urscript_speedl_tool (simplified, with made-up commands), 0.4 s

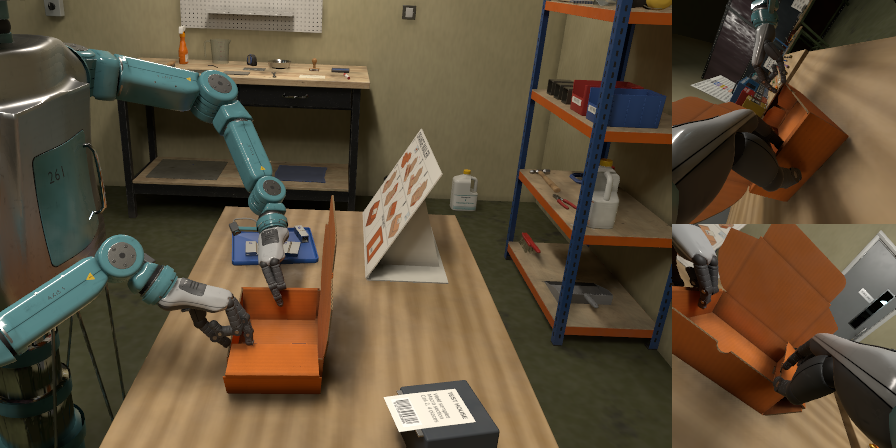R -163 574 869, 27 96 5, 96 -27 -1, 2, tips 18 48 120, 14 87 126, 6 43 75. L -92 605 1084, 26 94 -24, -4 26 97, 14, tips 15 -26 124, 15 -67 126, 7 -43 74. Base. Camera 657, 1 38 93, 100 -4 0

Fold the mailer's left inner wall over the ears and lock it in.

right: speedl(in_tool([-0.042, 0.075, -0.107, 0.05, 0.11, -1.03]), a=5)
right: rq_move(199)
right: set_thumb([-0.004, -0.051, 0.008])
right: set_index([0.003, 0.023, 0.000])
right: set_middle([0.000, 0.000, 0.000])
left: speedl(in_tool([0.000, 0.002, 0.000, 0.00, 0.00, 0.00]), a=5)
left: rq_move(249)
left: set_thumb([0.002, -0.009, 0.000])
left: set_index([0.003, 0.019, 0.000])
left: set_middle([0.000, 0.000, 0.000])
set_base([0.000, 0.000, 0.000])
